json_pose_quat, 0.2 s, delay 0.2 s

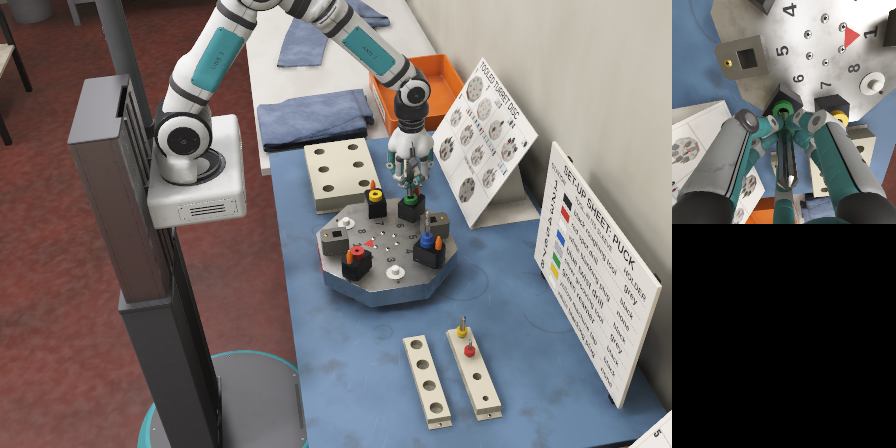R 558 15 189, -1 0 -100, -44 90 1, 18, tips 0 -15 146, 16 -5 147, 11 14 147, -11 14 147, -15 -5 147. Base. Camera 245 -1310 1192, 7 77 -64, 99 -15 -6
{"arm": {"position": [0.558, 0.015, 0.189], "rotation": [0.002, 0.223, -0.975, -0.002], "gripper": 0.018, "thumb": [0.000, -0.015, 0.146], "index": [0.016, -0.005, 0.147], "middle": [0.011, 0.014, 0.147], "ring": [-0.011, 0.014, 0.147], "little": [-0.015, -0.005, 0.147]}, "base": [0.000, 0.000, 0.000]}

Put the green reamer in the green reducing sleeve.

{"arm": {"position": [0.559, 0.011, 0.185], "rotation": [0.010, 0.223, -0.975, -0.013], "gripper": 0.003, "thumb": [0.000, -0.007, 0.142], "index": [0.000, 0.000, 0.137], "middle": [-0.006, 0.002, 0.136], "ring": [0.006, 0.002, 0.135], "little": [0.002, 0.002, 0.136]}}
